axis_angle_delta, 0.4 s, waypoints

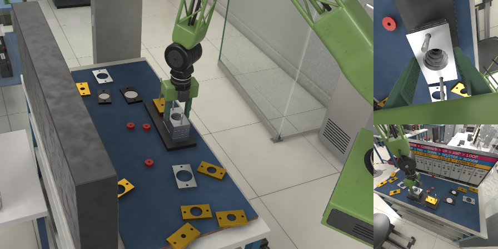R 724 -6 97, 0 0 -100, -63 -78 0, 58. Base. Camera 191 1020 973, 34 -71 -62, -86 -50 9

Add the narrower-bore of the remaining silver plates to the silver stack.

position: 0.0 0.0 0.6; rotation: -0.38 0.83 0.41 0.1; gripper: 7.0
base: 0.0 0.0 0.0
